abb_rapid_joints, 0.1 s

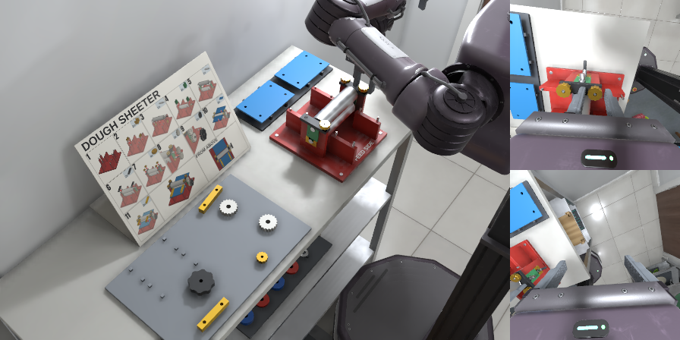R joints 128 65 -136 105 -76 11 -36, 446 -377 217, 0 0 -100, -33 -94 0, 110. L joints 100 -10 -113 84 -67 12 -85, 404 -113 143, 0 0 -100, -100 -1 0, 36. Torso joints 841. Base. Camera -117 969 1206, 41 -48 -77, -77 -64 0
T_ROB_R: MoveAbsJ [128.2,65.3,-136.0,105.2,-76.2,11.5,-35.8], vmax, fine, tool0;
T_ROB_R: g_MoveTo 110.0;
T_ROB_L: MoveAbsJ [99.5,-9.6,-112.5,83.8,-66.5,11.7,-85.5], vmax, fine, tool0;
T_ROB_L: g_MoveTo 35.7;
Set_torso [840.6];
Set_base [0.0,0.0,0.0];

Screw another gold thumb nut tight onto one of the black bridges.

T_ROB_R: MoveAbsJ [128.3,65.3,-136.0,105.2,-76.3,11.6,-35.8], vmax, fine, tool0;
T_ROB_L: MoveAbsJ [96.7,-8.5,-109.2,83.1,-70.3,8.7,-60.8], vmax, fine, tool0;
Set_torso [839.7];
Set_base [0.1,0.2,0.0];
